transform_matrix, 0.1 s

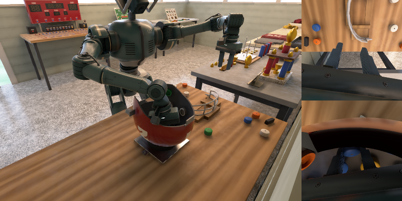R 607 -114 79, 23 13 -96, -53 -81 -24, 34. L 464 309 262, 1 -1 -100, -100 -3 -1, 40. Base. Camera 1019 -421 556, -75 41 -51, 48 88 0
right matrix: 0.813 -0.533 0.234 0.607 -0.569 -0.812 0.130 -0.114 0.121 -0.239 -0.964 0.079; gripper: 0.034
left matrix: 0.033 -0.999 0.011 0.464 -0.999 -0.034 -0.008 0.309 0.009 -0.011 -1.000 0.262; gripper: 0.040
base: 0.000 0.000 0.000

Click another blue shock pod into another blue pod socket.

right matrix: 0.813 -0.533 0.234 0.607 -0.569 -0.812 0.130 -0.115 0.121 -0.239 -0.964 0.079; gripper: 0.044
left matrix: 0.033 -0.999 0.012 0.463 -0.999 -0.033 -0.008 0.309 0.009 -0.012 -1.000 0.262
